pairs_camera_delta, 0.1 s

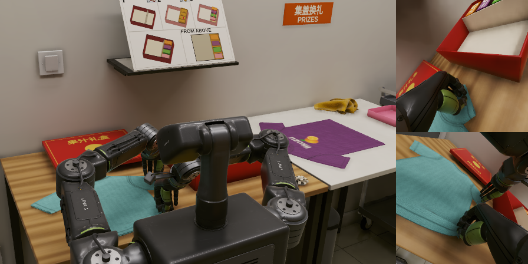R -99 232 1334, -4 93 37, -50 -34 80, 0, tips 16 44 122, 21 57 125, 4 56 124, -12 52 122, -27 55 110. L -133 158 1509, -4 93 36, -5 36 -93, 2, tips 16 -43 121, 21 -59 124, 4 -62 124, -13 -60 122, -27 -62 109. Base. Camera 731, 4 -93 -37

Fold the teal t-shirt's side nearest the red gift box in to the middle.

R: position x=+0 y=+1 z=+0 rotation rx=+0.0 ry=+0.0 rz=-0.1 thumb thumb_x=+1 thumb_y=+10 thumb_z=-4 index index_x=-1 index_y=-8 index_z=-2 middle middle_x=+0 middle_y=-1 middle_z=-1 ring ring_x=+0 ring_y=+0 ring_z=+0 little little_x=+0 little_y=+0 little_z=+0 | L: position x=+0 y=-1 z=+0 grip=-2 thumb thumb_x=+0 thumb_y=-5 thumb_z=-2 index index_x=+0 index_y=+3 index_z=-1 middle middle_x=+0 middle_y=+2 middle_z=-1 ring ring_x=+0 ring_y=+1 ring_z=+0 little little_x=+0 little_y=+1 little_z=+0 | base forward=+0 left=+0 turn_left=+0.0
